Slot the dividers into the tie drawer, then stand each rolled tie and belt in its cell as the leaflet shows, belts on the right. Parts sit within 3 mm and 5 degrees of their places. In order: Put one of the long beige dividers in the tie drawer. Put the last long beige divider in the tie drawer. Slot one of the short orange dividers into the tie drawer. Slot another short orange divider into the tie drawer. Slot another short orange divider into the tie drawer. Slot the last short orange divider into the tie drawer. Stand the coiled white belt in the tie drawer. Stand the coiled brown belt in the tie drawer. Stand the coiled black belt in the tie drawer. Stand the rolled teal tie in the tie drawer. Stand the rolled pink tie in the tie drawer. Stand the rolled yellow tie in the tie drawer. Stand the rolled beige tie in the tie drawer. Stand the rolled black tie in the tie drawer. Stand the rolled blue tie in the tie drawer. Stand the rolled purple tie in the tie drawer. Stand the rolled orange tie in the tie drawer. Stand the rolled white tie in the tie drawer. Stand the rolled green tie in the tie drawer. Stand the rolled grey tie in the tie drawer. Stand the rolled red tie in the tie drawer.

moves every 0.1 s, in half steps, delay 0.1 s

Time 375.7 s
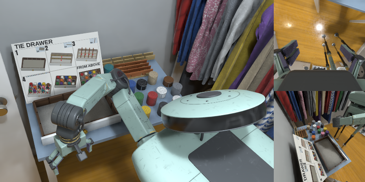C546 R467707366500600500579500561120e498685441

hold
B505499500
B516498500
B532496500
B545494500
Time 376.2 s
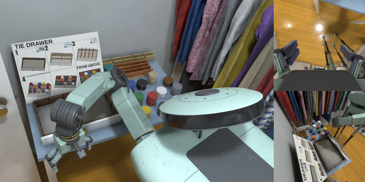C546 R465707369500600500579500561120e497685443

B553493500
B556492499
B552493499
B542494500
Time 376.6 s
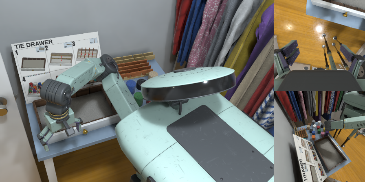C546 R453707390500600500580500561120e486685462

B530496500
B513498500
hold
hold
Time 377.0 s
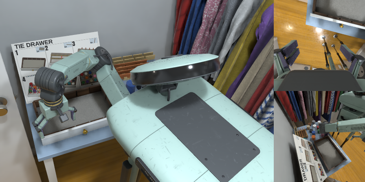C546 R448708400500600500580500561120e479685475

hold
hold
hold
hold
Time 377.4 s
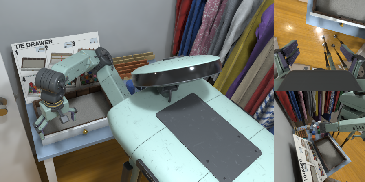C546 R448707399500600500580500561120e480685474

E500504
E500517
E500531
E500534
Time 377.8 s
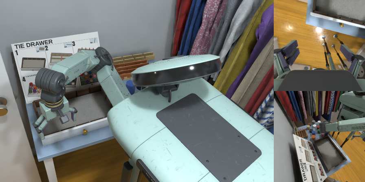C546 R448707399500600500580500561120e480685474

hold
hold
hold
hold
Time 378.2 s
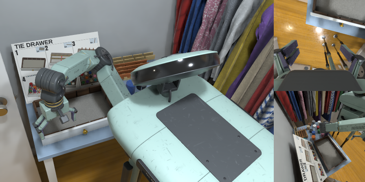C546 R448707399500600500580500561120e480685474

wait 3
R509502515500504500460e528488512
R520504530500510500460e563474525
R533504554500518500460e600468537
R543506571500526500460e610486543
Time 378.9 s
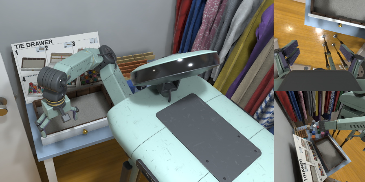C546 R451708403500600500583500556113e492681479

R549508582500530500460e609510545
R555510589500532500460e629508538
R558508593500532500460e639508527
R559508595501532498460e648502512
